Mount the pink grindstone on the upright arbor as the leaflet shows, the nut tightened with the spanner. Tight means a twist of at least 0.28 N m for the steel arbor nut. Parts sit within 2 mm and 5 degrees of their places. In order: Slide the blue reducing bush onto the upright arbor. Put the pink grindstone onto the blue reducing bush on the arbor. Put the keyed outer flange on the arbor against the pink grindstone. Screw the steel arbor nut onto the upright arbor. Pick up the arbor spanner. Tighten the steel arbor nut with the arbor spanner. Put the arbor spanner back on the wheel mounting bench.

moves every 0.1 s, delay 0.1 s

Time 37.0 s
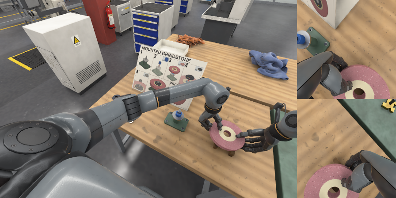C548 R607634315432567529561574473024t516536622i526577625m506577625r485579621e617590219 L583636332558566453551425457025t516469623i526427624m506429625r486458557e481589325 E526549

R466468518 L465469518
R463475520 L462475520
R459482521 L459482522t504486496i500507499m500511496r500499499
R457489522 L456490523e466499505
R456494523500500500500t504512496r500496499 L456495524e466500502
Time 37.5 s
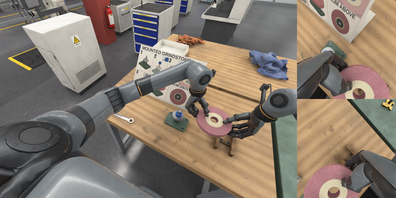C548 R590621325432567529562574473024t516537622i526577625m506577625r485578621e616590231 L566623341558566453551425457025t516469623i526427624m506429625r486457557e467587330 E526549

R455497523 L455499524e466499501
R456498522 L456499524e467497500
R458499521 L458502521
R462499519e480502528 L462501520500500501500
R470500515 L470502516
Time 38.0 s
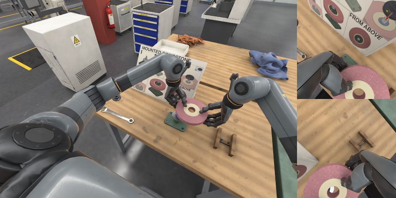C548 R566620337431567529561575474024t518537622i526578625m506577625r485578621e608591248 L543622354558566453550425457025t516469623i526427624m506430625r486457556e448586330 E526549

R478503510 L479504511
R489508505 L489509505
R496512502 L496512502
R500513499 L500513499
R500511499 L501511499
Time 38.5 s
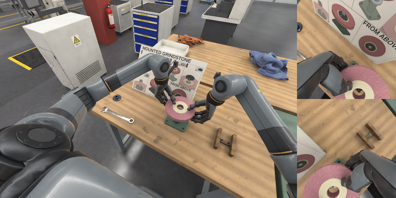C548 R556624343432567530561574474024t518537622i526578625m506577625r485578621e602593254 L533626360558566452550425458025t516469623i526427624m506429625r486457556e441586329 E526549

Rt501511496m500493498r500497500 L499507499
R499501499
hold
hold
hold
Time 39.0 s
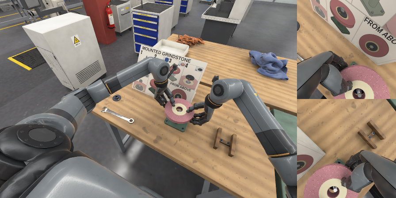C548 R556628343432567530561575474023t517537622i526578625m506577625r485578621e602594253 L532630360558566452550425457025t516469623i526427624m506429625r486457556e441587328 E526549

hold
R500498499 L500498499
R500497499
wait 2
L500499499
hold
R500500498499500500500t502510497 L501500498501500502500
R502503497499501501500 L502502497500500503500
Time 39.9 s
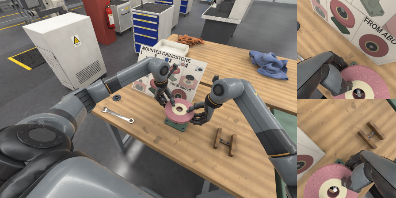C548 R556627343432567530561575474023t517537622i526578625m506577625r485578621e602594253 L533630360558566452550425457025t516469623i526427624m506429625r486457556e441587328 E526549

R503505496499501502500 L502504496500500503500
R502507497 L502506497500500503500
R501508498 L501507498
R500508499 L500508499t504487496
R499508499 L499508499
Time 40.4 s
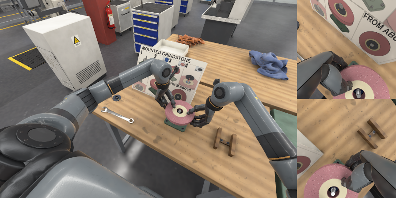C548 R557631342430565530559576473023t517537622i526577625m506577625r485578621e602596251 L533633359556567451552426458025t516469623i526427624m506429625r486457556e442588328 E526549

R499507499 L500508499
R500506499 L500507500
R500505499 L500505499
R500504499 L500503499
hold
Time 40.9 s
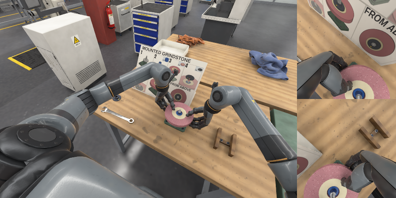C548 R557635342430565530559576473023t518537622i526577625m506577625r485578621e601597250 L533637359556567451552426458025t516469623i526427624m506429625r486457556e443589328 E526549

hold
R500500500t501507498i500493499m500495498 L500501500t503490498i500505499m500508497
R500500499t500502500i500498500m500498500r500499500 Lt501497499i500502500m500503499
R501500499t500499500i500501500m500501500r500501500 L499501500t500501500i500499500m500499500
R502500499t500499500i500501500m500502500r500502500 L498501501t500501500i500498500m500498500
R506500496t500498500i500502500m500502500r500503500e501503497 L493500504t500501500i500498500m500498500e497502499
R511500493t500498500i500502500m500502500r500503500 L488500507t500501500i500497500m500497500
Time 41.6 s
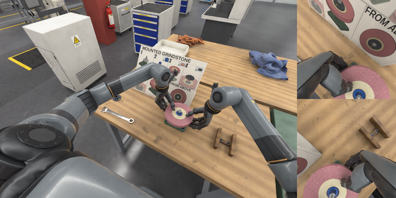C548 R558636342430565530559576473027t517535623i526579625m506578625r485578621e602597250 L533637359556567452552426458029t516472623i526426625m506428625r486457556e443589328 E526549

R517500489499500499500t500492500i501506500m500505500r499506500 L482498509502500502500t500506500i501495500m500495500r500501502
R522500486499501497500t500482500 L476495511503500503500t501512500i501494500m500494500r500502505
R528500479499502493500i500502500m500502499r500502500 L467491514505501506500i500497500r500503506
R531498474499504490500i500498500m500498499r500498500 L460489515507502509500i500501500r500502507
R531496472498505488500i500496500m500496500r500497500e516493477 L459492515508503509500t500502500r500501505
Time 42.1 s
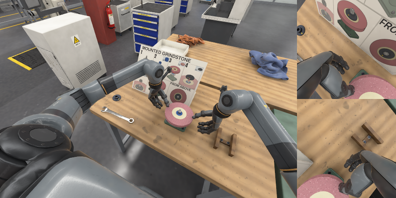C548 R568636335434569530563572471048t517519623i527585625m506583625r484584621e607596243 L521635365552572455556431454046t517483623i527420625m506422625r487459561e436586328 E526549

R529495474498504489500i500496500m500496500r500496500e513493479 L462498514508503508500r500500504
R523496481498503492500i500496500r500496500 L470501512506502506500
R515498488499502494500m500499500 L480502509503501505500
R507499494499501497500 L490502505
L498500502501500501500
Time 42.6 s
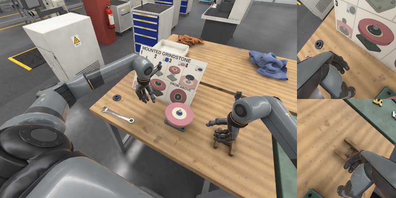C548 R582634323449580532572560464047t517515623i526579625m506579624r485579621e614592233 L504634372540583462562445444047t517485623i526422625m506421625r487460566e426579327 E526549

L500500500
R500500500
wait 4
R500500500
hold
hold
Lt500501501i500499501m500501499
Lt500507502i501492502m500511495
Lt500516501i502483501m500526480
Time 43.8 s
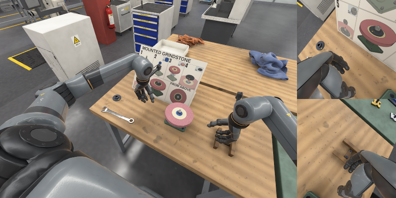C548 R582634322450580532572559464047t517515623i526579625m506579625r485579621e614592233 L503634372539584463563446444048t517486624i526421625m506422624r487460566e426579327 E526549

Lt500523499i502481500m500531463
Lt501521497i502482497m500522459
Lt500513497m500509472
Lm500501489
Lm500501495
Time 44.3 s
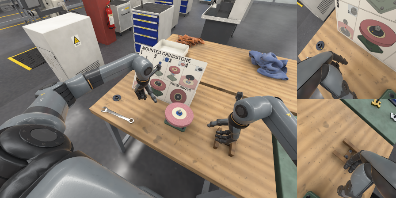C548 R582634322450580532572559464047t517515623i526579625m506579625r485579621e614592233 L503634372539584463563446444069t517511622i529397624m506456579r487460566e426579327 E526549

hold
Lm500501498
R502500498500500499500 L498500500t500489502i499509502
R507499494500501497500 L494502502501500501500t500484501i498515501e498502498
R513497487499502495500 L487505505503501503500t500483497i498515498e495501497
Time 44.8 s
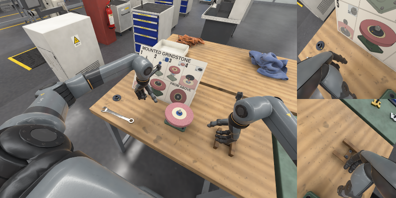C548 R583634322451581532573559464047t517515623i526579625m506579625r485579621e614592232 L502634373539584463563446444063t517507623i528400625m506456575r487460566e425579327 E526549

R522494479498503492500 L479508509504502504500t500488492i499512493
R530492473498504489500 L471510512506502506500t500488485i499511486
R536491469497505487500e519472476 L464512515508502507500t500490488i499511487
R540491468496506486500 L460513517509502508500t500498500i500502500
R544490473496506486500 L459513519509502509500t500501499i500499499
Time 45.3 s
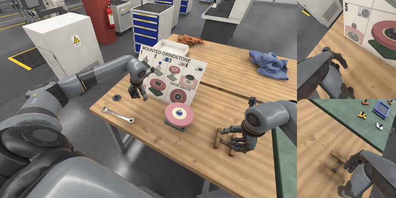C548 R598631309469590531579543456047t517515623i526579625m506579625r485579621e622581220 L487639379529591471565459436029t517485609i527422611m506456575r487460566e418576324 E526549

R546491477496506486500 L459513520509503509500t500500499i500500499
R548490479496505486500 L459512520509503509500t501494496i500506495m500500498r500500499
R545488476496505487500 L459512520510503509500t501490498i499510497m500500497r500500497
R540486470496505487500 L460510520510503509500t500498498i500501498m500500501r500500501
R533484463496505488500 L461509518510502508500i500498499e490497492
